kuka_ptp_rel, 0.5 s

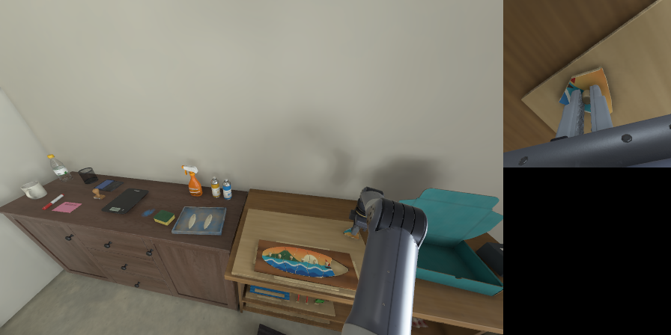R joints 21 67 44 0 69 87, 648 -221 39, 1 0 -100, -95 30 -1, 11. Torso joints 534. Base. Camera 30 169 732, 84 16 -52, 19 -98 0

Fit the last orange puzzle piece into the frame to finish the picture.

PTP_REL {A1 -0.14, A2 -5.57, A3 4.14, A4 0.38, A5 1.49, A6 -11.21}
GRIP(0.0)
